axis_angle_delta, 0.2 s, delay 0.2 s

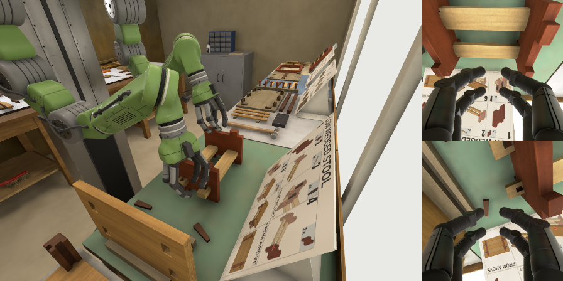R 548 -129 135, 20 -2 -98, 36 93 6, 22, tips 18 -20 147, 18 18 146, -18 19 146, -18 -19 146. L 512 90 194, 40 -5 -91, 1 100 -5, 23, tips 18 20 146, 18 -19 146, -18 -19 146, -18 19 146. Base. Camera 774 -409 485, -43 74 -52, 88 48 -4

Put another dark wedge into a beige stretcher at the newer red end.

right position: 0.8 -0.8 -5.8; rotation: 0.11 0.58 -0.81 14.8; gripper: 2.6; thumb: 0.0 -0.1 0.0; index: 0.0 0.2 0.1; middle: 0.0 0.2 0.1; ring: 0.0 -0.2 0.1
left position: -0.1 0.1 0.0; rotation: -0.68 -0.72 -0.12 0.1; gripper: 2.6; thumb: 0.0 0.1 0.0; index: 0.0 -0.2 0.0; middle: 0.0 -0.2 0.0; ring: 0.0 0.2 0.1
base: 0.0 0.0 0.0
